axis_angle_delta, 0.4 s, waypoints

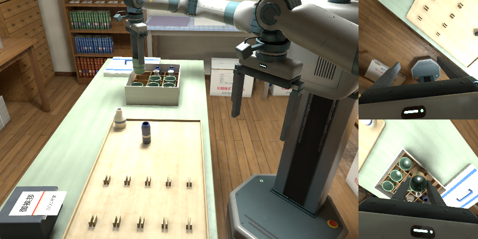R 370 -683 169, 0 0 -100, -20 -98 0, 55. L 550 67 257, 0 0 -100, 0 -100 0, 128. Base. Camera 1094 366 632, -58 -62 -53, -73 68 0

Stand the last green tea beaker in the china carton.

right position: 0.1 0.0 -4.0; rotation: -0.72 -0.69 -0.08 0.1; gripper: 4.7
left position: 0.0 0.0 0.0; rotation: -0.96 0.27 -0.02 0.1
base: 0.0 0.0 0.0
